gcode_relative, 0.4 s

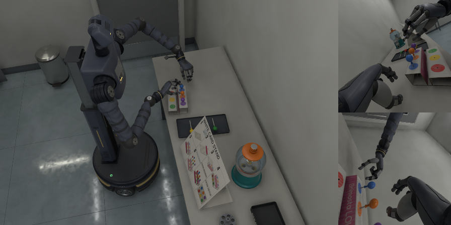R 452 100 920, 89 21 -40, 10 77 63, 42, tips 15 18 124, 24 75 126, 6 76 126, -10 40 66, -22 39 59. L 500 272 834, 11 -38 -92, -58 72 -38, 42, tips 15 -18 124, 23 -76 125, 7 -75 125, -10 -40 66, -21 -39 59. Base. Camera 539 -1342 2453, -7 63 -78, 100 4 -6

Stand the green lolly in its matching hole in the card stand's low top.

T1 G91 G1 X38.2 Y-39.7 Z14.6 A5.7 B7.8 C-11.6 S42.0
